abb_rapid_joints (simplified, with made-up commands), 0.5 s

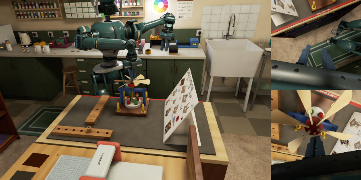R joints 99 19 -100 74 -83 85 -115, 550 -85 241, 6 -3 -100, 18 98 -2, 4. L joints 132 71 -119 114 -63 80 -35, 401 272 330, 8 -31 -95, -97 -26 0, 32. Torso joints 450. Base. Camera 1513 -604 734, -77 43 -47, 50 86 -5
T_ROB_R: MoveAbsJ [99.1,18.8,-100.1,74.1,-83.4,84.8,-115.2], v10, fine, tool0;
T_ROB_R: g_MoveTo 3.8;
T_ROB_L: MoveAbsJ [132.1,70.7,-119.2,114.1,-63.1,79.5,-35.0], v10, fine, tool0;
T_ROB_L: g_MoveTo 32.2;
Set_torso [449.6];
Set_base [0.0,0.0,0.0];

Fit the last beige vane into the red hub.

T_ROB_R: MoveAbsJ [98.5,19.0,-100.4,74.6,-83.8,84.2,-114.8], v10, fine, tool0;
T_ROB_R: g_MoveTo 0.0;
Set_base [0.1,0.1,0.0];
